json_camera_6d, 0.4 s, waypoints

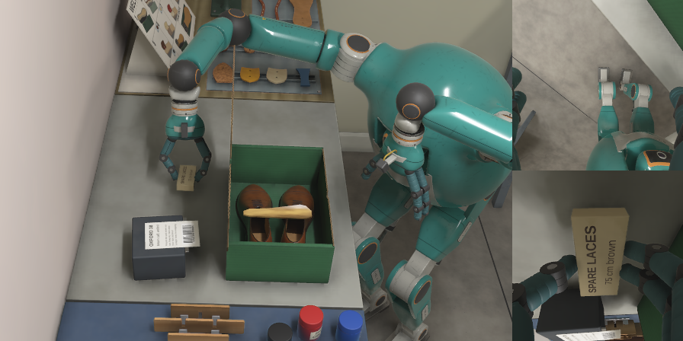R -165 8 1737, -1 95 32, 100 -1 5, 36, tips 0 -25 145, 12 29 147, -12 27 147. L 287 45 1539, -5 74 67, -68 -51 52, 126, tips 0 75 145, 12 -74 147, -12 -74 147. Base. Camera 1231, 5 -74 -67
{"right": {"position": [-0.165, 0.008, 1.737], "rotation": [-0.052, -0.318, 0.947, 0.999, -0.006, 0.052], "gripper": 0.036, "thumb": [0.000, -0.025, 0.145], "index": [0.012, 0.029, 0.147], "middle": [-0.012, 0.027, 0.147]}, "left": {"position": [0.287, 0.045, 1.539], "rotation": [-0.731, 0.427, -0.533, -0.681, -0.514, 0.522], "gripper": 0.126, "thumb": [0.000, 0.075, 0.145], "index": [0.012, -0.074, 0.147], "middle": [-0.012, -0.074, 0.147]}, "base": [0.000, 0.000, 0.000]}

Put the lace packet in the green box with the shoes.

{"right": {"position": [-0.157, 0.003, 1.744], "rotation": [-0.031, -0.288, 0.957, 0.999, -0.001, 0.032], "gripper": 0.021, "thumb": [0.000, -0.020, 0.144], "index": [0.012, 0.027, 0.145], "middle": [-0.012, 0.019, 0.145]}, "left": {"position": [0.287, 0.046, 1.538], "rotation": [-0.731, 0.427, -0.533, -0.681, -0.513, 0.522], "gripper": 0.126, "thumb": [0.000, 0.075, 0.145], "index": [0.012, -0.074, 0.147], "middle": [-0.012, -0.074, 0.147]}, "base": [0.000, 0.000, 0.000]}
